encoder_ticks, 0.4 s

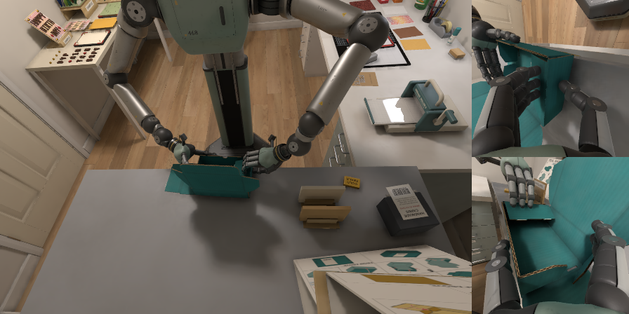R joints 6 45 -49 104 -3 12 103, 495 -39 885, 57 81 -13, 80 -51 32, 126, tips 0 -78 144, 23 73 147, 0 74 147, -23 80 144. L joints 88 50 -124 96 -24 28 48, 501 142 877, -6 -70 -72, 4 72 -70, 29, tips 0 23 145, 23 -23 146, 0 -23 147, -23 -23 146. Torso joints 788. Base. Camera 981 195 1666, -56 -12 -82, -5 99 -11
2117,2555,1486,3229,2016,2184,3220,126,0,-78,144,23,73,147,0,74,147,-23,80,144,3049,2611,633,3135,1780,2370,2592,29,0,23,145,23,-23,146,0,-23,147,-23,-23,146,788,0,0,2048

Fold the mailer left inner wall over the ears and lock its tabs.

2117,2552,1487,3228,2015,2181,3229,126,0,-76,145,23,73,147,0,73,147,-23,76,145,3134,2472,628,3194,1561,2152,2719,27,0,23,144,23,-22,147,0,-21,146,-23,-20,146,786,0,0,2048
